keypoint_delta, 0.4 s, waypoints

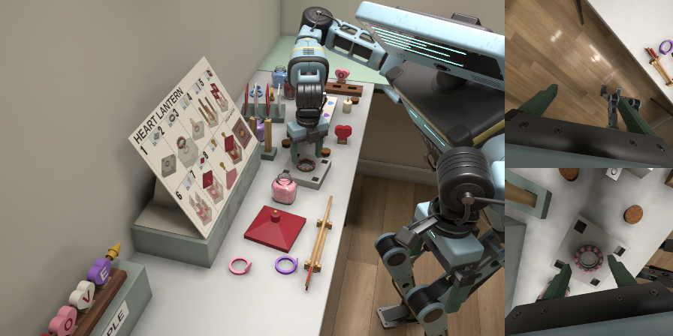R 137 823 1110, 1 100 0, 94 -1 35, 67. L 282 621 494, 0 100 0, -22 0 97, 110. Base. Camera 889, -2 61 79, 100 3 0

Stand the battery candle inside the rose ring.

R503448535502499499500499503 L500500500 B500500500
